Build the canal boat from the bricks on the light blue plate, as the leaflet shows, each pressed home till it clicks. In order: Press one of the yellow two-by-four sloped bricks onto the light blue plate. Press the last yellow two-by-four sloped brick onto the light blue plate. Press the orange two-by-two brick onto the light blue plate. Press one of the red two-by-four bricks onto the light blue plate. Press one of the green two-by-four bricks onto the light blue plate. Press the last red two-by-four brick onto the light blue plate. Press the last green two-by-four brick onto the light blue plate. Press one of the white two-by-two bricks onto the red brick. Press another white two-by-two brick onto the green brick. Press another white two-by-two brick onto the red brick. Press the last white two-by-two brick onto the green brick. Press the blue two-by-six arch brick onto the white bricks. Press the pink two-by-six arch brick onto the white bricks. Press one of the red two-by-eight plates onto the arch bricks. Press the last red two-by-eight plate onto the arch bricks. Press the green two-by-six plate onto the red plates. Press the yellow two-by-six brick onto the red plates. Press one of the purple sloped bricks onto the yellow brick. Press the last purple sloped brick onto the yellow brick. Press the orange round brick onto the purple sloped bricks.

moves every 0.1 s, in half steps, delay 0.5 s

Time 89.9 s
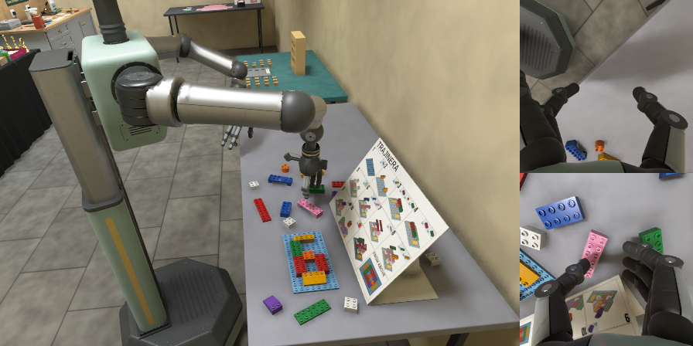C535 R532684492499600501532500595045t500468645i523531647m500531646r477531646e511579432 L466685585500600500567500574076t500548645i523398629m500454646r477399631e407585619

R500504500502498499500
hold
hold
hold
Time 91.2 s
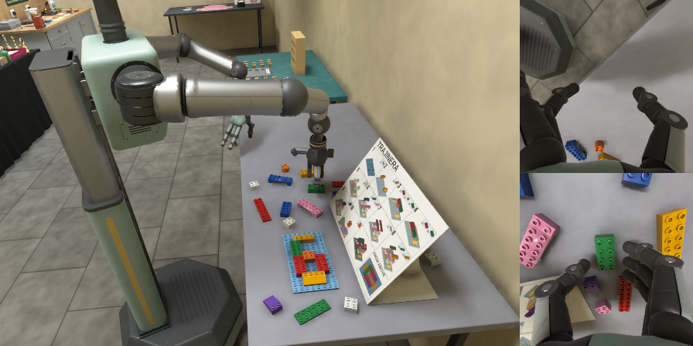C535 R539688506499600501509499600045t500468645i523531647m500531646r477531646e509581447 L465685585500600500567500574076t500548645i523398629m500454646r477399631e407585619

R499528498t500509500i500491500m500492500r500492500
R497514499t500511500i500489500m500489500r500489500
Rt500503500i500499500m500499500r500499500
Rt500508498i500496499m500497499r500497499
Rt500517494i500491497m500492498r500492498
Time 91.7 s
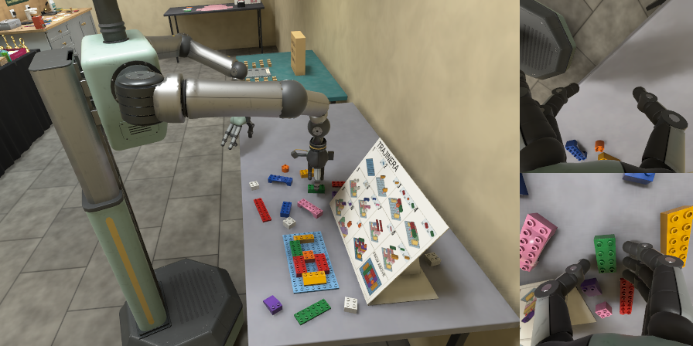C535 R540692506500600500510500599044t500468645i523530647m500530646r477530646e508585449 L465685585500600500567500574076t500548645i523398629m500454646r477399631e407585619

Rt500526489i500485495m500486496r500486496
Rt500525489i500485495r500486496
R496496495500502500500t500525489i500484495m500485496r500485496
R492480488500506500500
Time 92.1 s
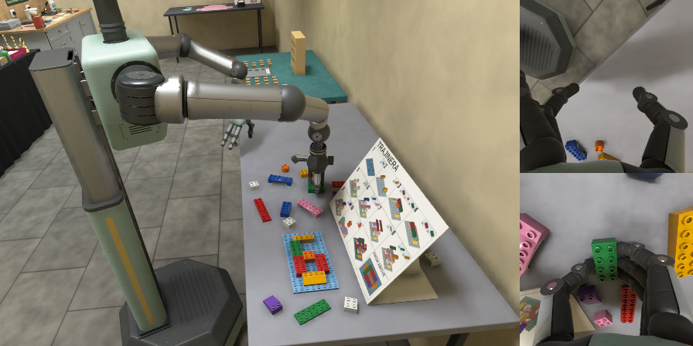C535 R540695506500600501510499599030t500475645i523523647m500523647r477523647e508586449 L465685585500600500567500574076t500548645i523398629m500454646r477399631e407585619

R487462475500514500500r500485495
R475454451500528500500m500486495
R461458427500542500500
R458468413500548500500
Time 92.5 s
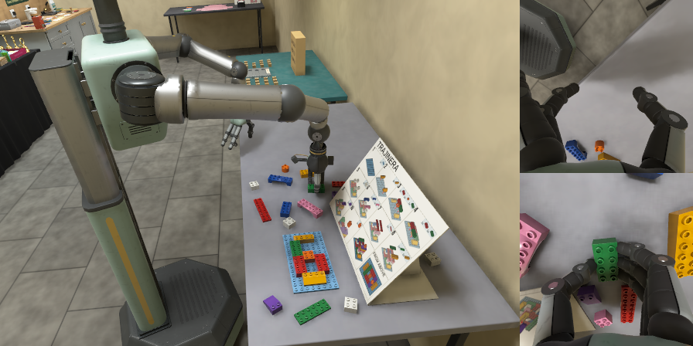C535 R540695506500600501510499599026t500478644i523521646m500522646r477522646e508586449 L466685585500600500567500574076t500548645i523398629m500454646r477399631e407585619

R464478405501552502500e496492400
R471488402501552502500e490496406
R477492398501554502500e485496406
R482496396499552503500
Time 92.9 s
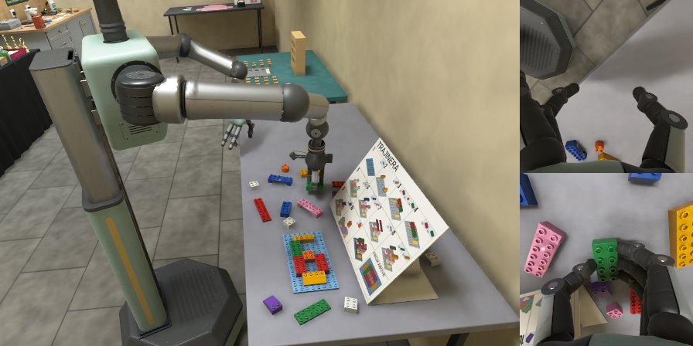C535 R536688498500600500526500597026t500478644i523521646m500521646r477522646e510582434 L465685585500600500567500574076t500548645i523398629m500454646r477399631e407585619

R489494396498552501500
R494494394500552500500
R499496395500552500500
R506496397500550500500
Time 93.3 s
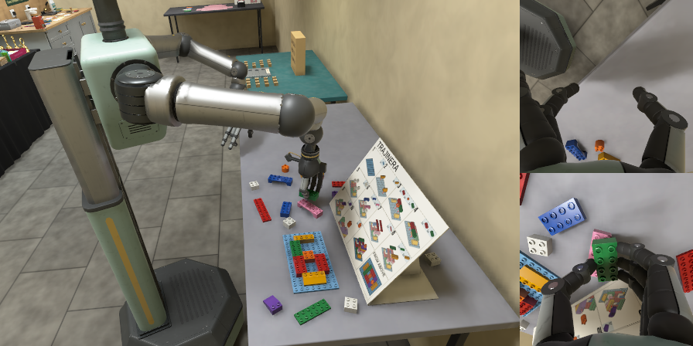C535 R529684478500600501561499579026t500478644i523521646m500521646r477522646e508580411 L466685585500600500567500574076t500548645i523398629m500454646r477399631e407585619

R508496396501550502500
R508500404501546502500e462492443
R509504419498538501500e469490458
R506514448497524499500
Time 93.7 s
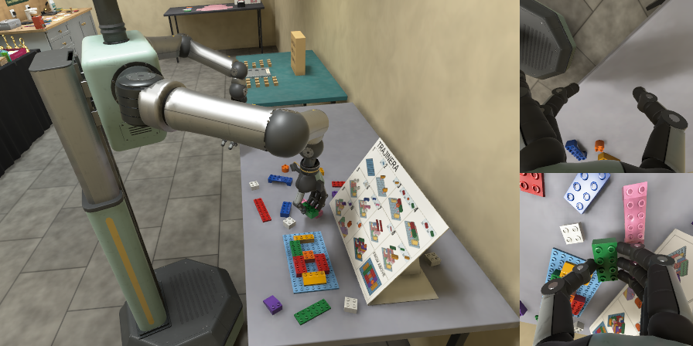C535 R527683455500600501587499550026t500478644i523521646m500521646r477522646e501580391 L466685585500600500567500574076t500548645i523398629m500454646r477399631e407585619

R501522472500514500500
R499514492500506500500
hold
hold
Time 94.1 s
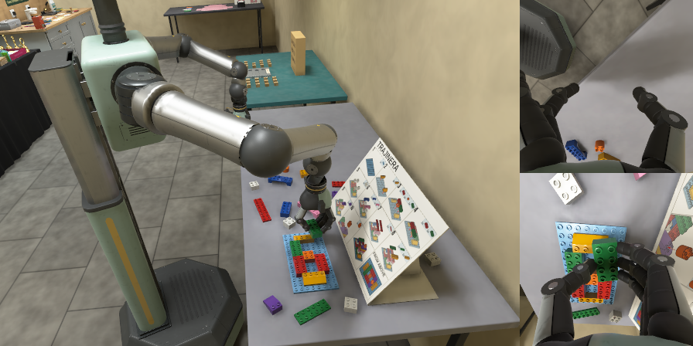C535 R529683432500600501599500513026t500478644i523521646m500521646r477522646e492578377 L466685585500600500567500574076t500548645i523398629m500454646r477399631e407585619

R498498501
R498500501502500499500
R498504501509498497500
R500508500515498495500
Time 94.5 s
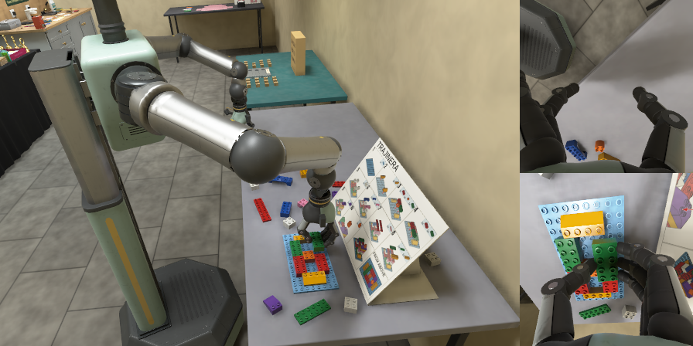C535 R530687428500600501600500506026t500478644i523521646m500521646r477522646e491579376 L466685585500600500567500574076t500548645i523398629m500454646r477399631e407585619

R499510498511500496500
R497510499
R499504498
R499502498
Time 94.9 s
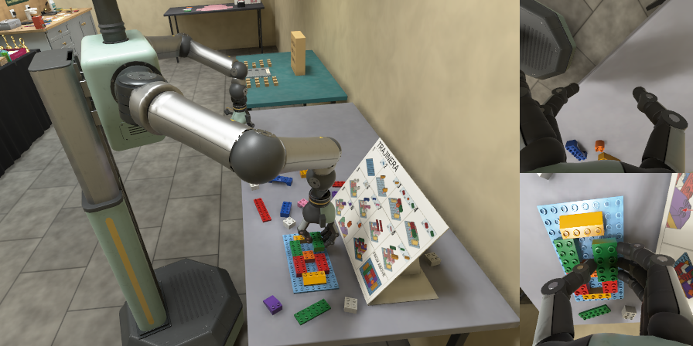C535 R530687428501600503600499507026t500478644i523521646m500521646r477522646e490579375 L466685585500600500567500574076t500548645i523398629m500454646r477399631e407585619

R497504499496500499500
R496506501489500499500
R497508503489500497500
R496510506491500499500
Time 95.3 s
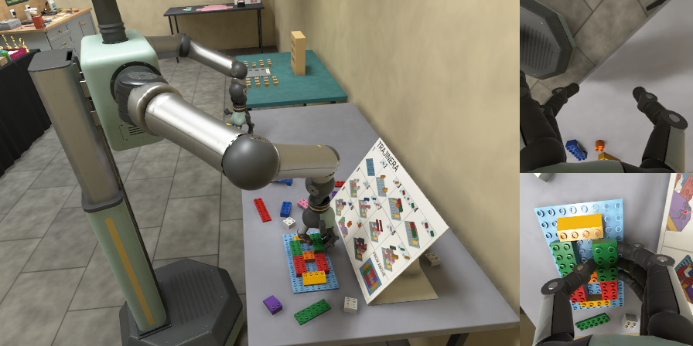C535 R530689428502600508600497507026t500478644i523521646m500521646r477522646e488580373 L466685585500600500567500574076t500548645i523398629m500454646r477399631e407585619

R495506504494500500500
hold
R497498499
hold
